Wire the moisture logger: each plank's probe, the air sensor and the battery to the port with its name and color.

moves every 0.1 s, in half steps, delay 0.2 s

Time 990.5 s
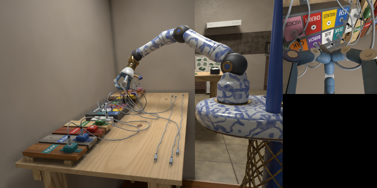C514 R462566546454576454446435446002t500493630i510504632m491504632e558491536

R490538492
R495520496
hold
hold
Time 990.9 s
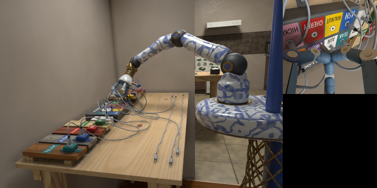C514 R459576543454576454446435446002t500493630i510504632m491504632e554497537

R503502501
hold
R500502500
hold
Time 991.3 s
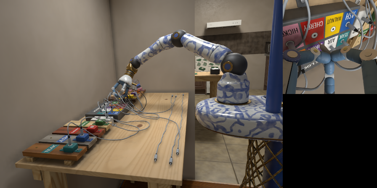C514 R459576543454576455446435446002t500493630i510504632m491504632e554497537

hold
hold
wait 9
R505506501495502503500
R508512502491504505500
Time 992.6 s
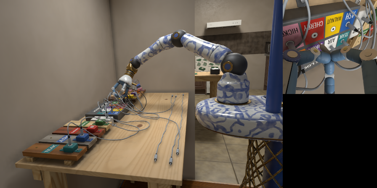C514 R459576543454576455446435446002t500493630i510504633m491504632e554497537

R509514504491504505500
R507514500491504505500
R503514501
R498512501
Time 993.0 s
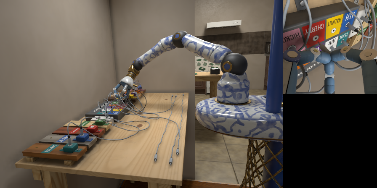C514 R460578544450572452447431451002t500493630i510504632m491504632e556498540

R495512499
R495514499
R495512499
R497508499
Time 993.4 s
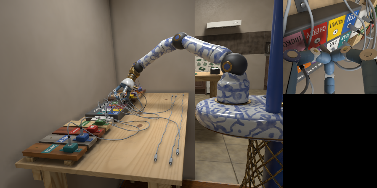C514 R460580544449571451447430452002t500493630i510504633m491504632e556500541

R500508500
R503508501
R502506499
hold
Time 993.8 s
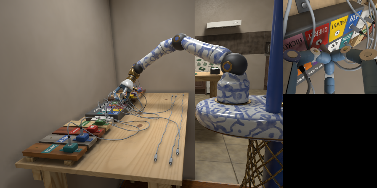C514 R460582544449571451447430452002t500493630i510504632m491504632e556502541

hold
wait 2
R500506500t500504498i489495492m511495493
R500510500t500508495i484493487m515492488
R500516500t500508495i484492487m516492487
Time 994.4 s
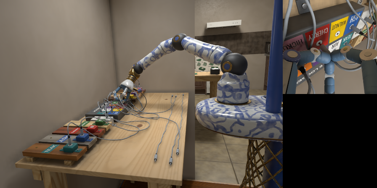C514 R460582543449571451447430452002t500493630i510504632m491504632e556502541

R500520500
R500524500
R500526500t500507496
R498528501m516490486
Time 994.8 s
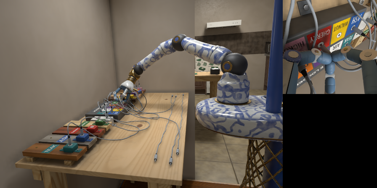C514 R460583543449571451448429452001t500495629i509505633m491505632e556503542

R498530501
R501524502
hold
R500516500i483489486m517488486
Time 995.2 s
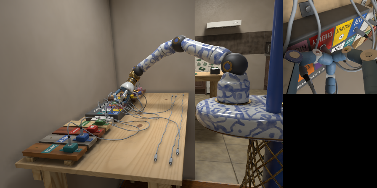C514 R460585543449571451448429452001t500496629i510506633m491507632e555504542

R500508500
R500504500
R500500500t500506496
R501500502
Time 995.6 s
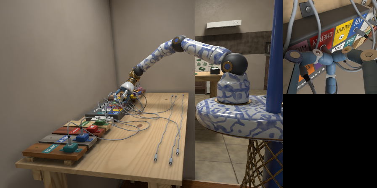C514 R460585543449571451448430452001t500496629i510506633m491506633e555504542

R501498502
hold
hold
Ri482491485m517490485
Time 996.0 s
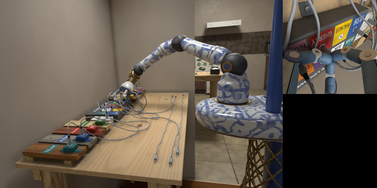C514 R460585543449571451447430452001t500495630i509504634m492505634e555503542

Rt500503497i488494489m512493489
Rt500494501i498500496m501500496
Rt500487503i506505499m493504499
Rt500487503i508506499m491506499
Ri508506501
Rt500497500i504503500
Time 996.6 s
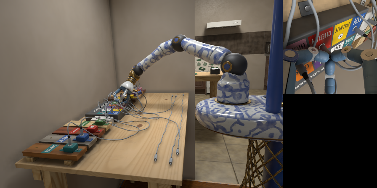C514 R460584544449571451447430452010t500486632i512506632m489506632e555503542

Rm499501501
R500502500i499500500
R505492504
R512480512
R520464518
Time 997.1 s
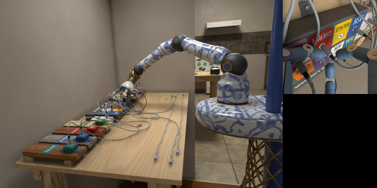C514 R460584544449571451447430452023t500481632i517510632m483510633e555503542

R527452526t500497500i503501500m498501500
R533434532t500496500m497501500
R538420533
R544418523i502501500m498501500
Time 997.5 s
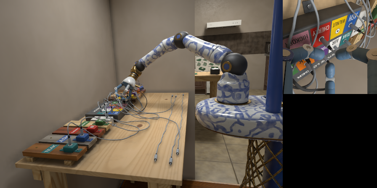C514 R464577548449571452447430452023t500480632i517510633m483510633e559498542

R545426506498500497500
R543452467498502492500e530430464
R540478430496502489500
R539496400496504486500
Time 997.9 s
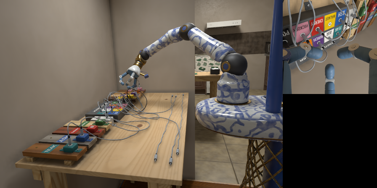C514 R473559552450571452446430453030t500477632i520511633m480511633e568487540

R540508388496504486500
R539512382496504486500
R539512382495506484500
R539514382495506484500
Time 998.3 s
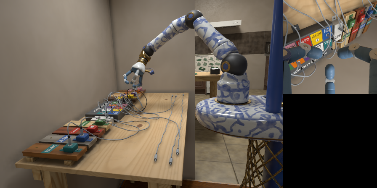C514 R482557533454575452439434456030t500477632i520511633m480511633e573472530

R540516383495504484500
R538518384495504484500
R538520384495504484500
R538522384496504486500
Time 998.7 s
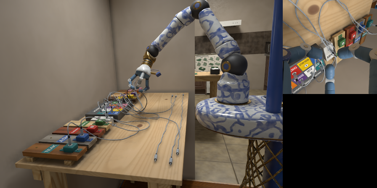C514 R492560504461578451429441462030t500477632i520512633m480511633e577461515

R538524384496504486500
R538526384495506484500
R539526386495506484500
R538528387496504486500
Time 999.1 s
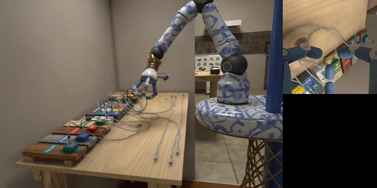C514 R500564478468581450422448466030t500477632i520512633m480511633e577457505

R538530387496504486500
R538530387495506484500
R538530387496506486500
R537530390496504486500
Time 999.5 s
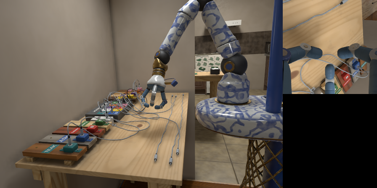C514 R508569456474582450416455470030t500477632i520512633m480511633e574456500

R537532397496504486500
R532536409496504489500
R526542422497504490500
R522546436498504492500
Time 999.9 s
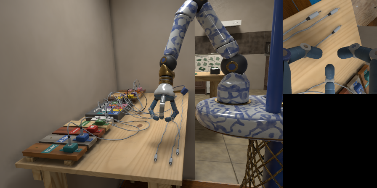C514 R516575431481584449410464475030t500477632i520512633m480511633e565459494

R520548444499502494500
R519550449497502495500
R516550453498502497500
R514542464500502496500
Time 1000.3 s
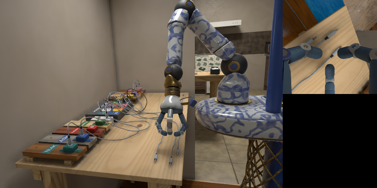C514 R521585416485584448407470478030t500477632i520512633m480511633e550469493

R510530473
R506518487
hold
hold
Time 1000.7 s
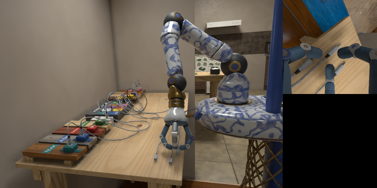C514 R524593407487584447406472479030t500477632i520512633m480511633e539481493

hold
R491512501t500503500i498499500m503498500
R483522499t500504499i496498498m504498498
R479526496499500498500t500512494i485492491m515492490
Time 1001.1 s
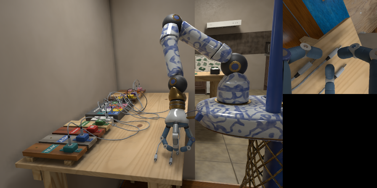C514 R524594407487584447406472480030t500477632i520512633m480511633e538482494

R482524497t500500499i499499500m501499499
R487520498t500507496i490494494m511494494
R493518500t500496504i505503505m494503505
R498518501t500497503
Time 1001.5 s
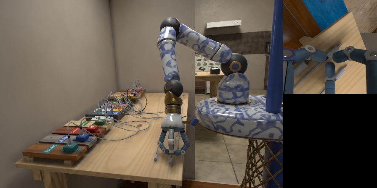C514 R520598406488584447406473480011t500485629i511507628m489506628e535486492

R500516500e495508512
R500510500e501502509
R500510500e505494501
Ri501500500m496502502e506490499
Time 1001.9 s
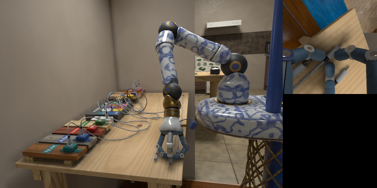C514 R519601406488584447406473479018t500483631i515509632m486508631e532490494

Rt500497502m495502503
hold
Rt500501502i497498500m499499502
Rt500504502i495498500m502498502
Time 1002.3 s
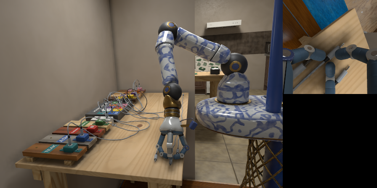C514 R519601406488584447406473480019t500483631i516509633m486509631e532490494

Rt500504501i495498500m502497501
Rt500505500i495497500m503496500
Rt500504500i495497500m504496500
Rt500504500i500499500
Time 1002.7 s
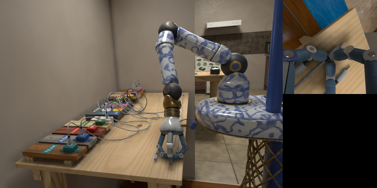C514 R519601407488584447406473480012t500487632i512507633m488508633e533490494

Rt500499500m504497500
R500510500t500500499i499499499m501499499
Rt500503498i495497497m503497497
Rt500504498i494497497m503497497
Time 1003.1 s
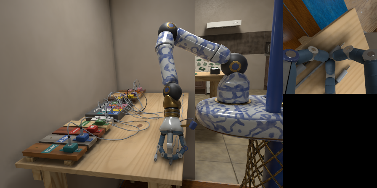C514 R519601407487584447406473480008t500488633i512507633m492506633e532491494

hold
Ri497499500m503496497
Ri499500501
R500502500
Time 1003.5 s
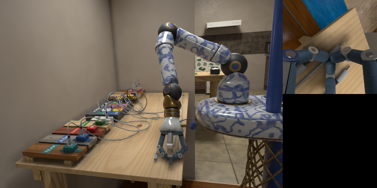C514 R519601407487584447406473480005t500489632i508505630m492506632e532491495

R500496500
R502490499m504495496
R502484499i501500502
R502480499i498498499m504497497
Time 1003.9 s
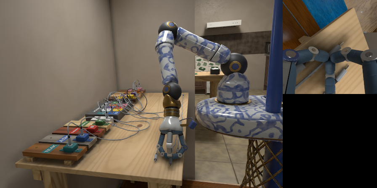C514 R519600407487584447406473480005t500489632i508505630m491506633e533490494

R502474499
R500470500
R500468500
R502480499
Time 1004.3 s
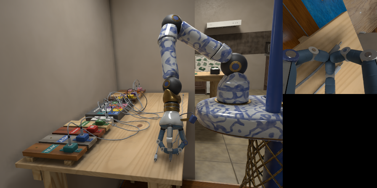C514 R519593406487584447406473480004t500489632i507504630m491506633e539480490

hold
hold
hold
hold
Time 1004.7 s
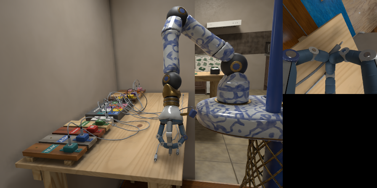C514 R519590406488584447406473480003t500490632i506503629m492506633e542476487

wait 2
R504506502
hold
R503506501
hold
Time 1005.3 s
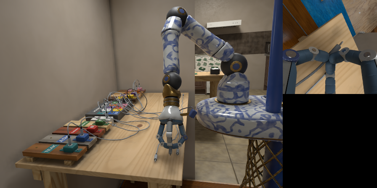C514 R519590406487584447406473480003t500490632i506503629m492506633e542476488

hold
hold
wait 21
R495494508508498502500
R481474511516494504500e602406363
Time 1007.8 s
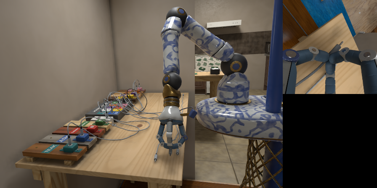C514 R519591406488584447406473479003t500490632i506503629m492506633e542476488

R468448509522490506500t500504498i499500500m505496496e626410356
R464436517527486507500
R454436527535484507500t500505497i498499499m506495495
R440440533541482506500
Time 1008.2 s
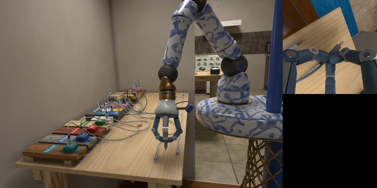C514 R515583409488590457408474470002t500490632i506503629m492506633e556464468

R428446540545482508500i498499499
R421452547546482510500m507495495
R419454548546482510500
R416456547546480510500
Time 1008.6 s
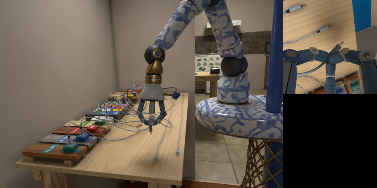C514 R499569419487598487416482449002t500490632i506503629m492506633e568461453

R415456545546480510500
R416458547546480510500
R415464548546480510500
R415470548546480510500
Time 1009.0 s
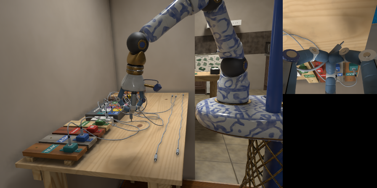C514 R483560428481597513425494435002t500490632i506503629m492506633e565465447

R412478552546480510500
R412486552546480510500e465552465
R412496552546480510500
R414504551543480510500
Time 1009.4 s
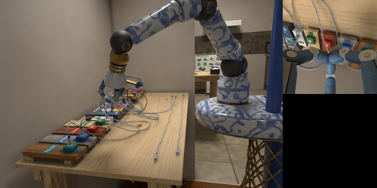C514 R464554440471587540435513425002t500490632i506503629m492506633e557474440

R423516550536484509500
R437530547527488507500
R452544540519492505500
R465554535510494506500
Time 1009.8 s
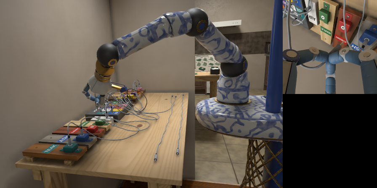C514 R447555450461572558444531424002t500490632i506503629m492506633e548487435

R475558529
R483556526
R487550522500500500500t500504498i498499500m505495496
R492540514i499500500
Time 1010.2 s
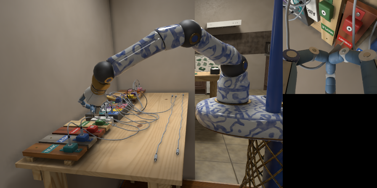C514 R440567458457567561445535424002t500490632i506503629m492506633e541498435

R494524506
R498512504
hold
hold
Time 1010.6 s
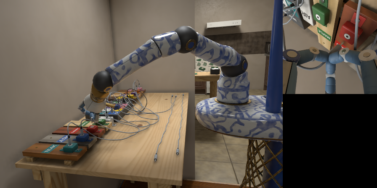C514 R438573460458567561445535424002t500490633i506503630m492506633e539501435

hold
hold
R500500500
R499498498
hold
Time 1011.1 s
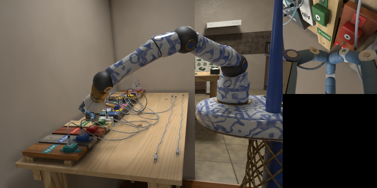C514 R438573460458567561445535424002t500490633i506503630m492506633e539501435

hold
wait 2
R504510500504500502500
R507518500506502503500
R503518501
